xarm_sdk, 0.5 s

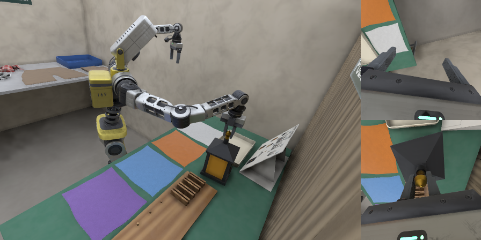R 500 -489 1097, 0 0 -100, 59 -80 0, 25. L 453 190 1312, 0 0 -100, 0 100 0, 110. Base. Camera -99 -1059 1596, 41 76 -50, 91 -41 13
right.set_servo_cartesian([499.7, -489.3, 1096.7, -179.9, -0.2, 36.4])
right.set_gripper_position(197)
left.set_servo_cartesian([452.9, 190.0, 1312.4, -180.0, 0.0, -179.9])
left.set_gripper_position(850)
base.move(0.0, 0.0, 0.0)

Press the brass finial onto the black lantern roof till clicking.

right.set_servo_cartesian([499.8, -489.2, 1088.1, -179.9, -0.2, 36.4])
right.set_gripper_position(120)
left.set_servo_cartesian([453.1, 190.3, 1312.2, -180.0, 0.0, -179.9])
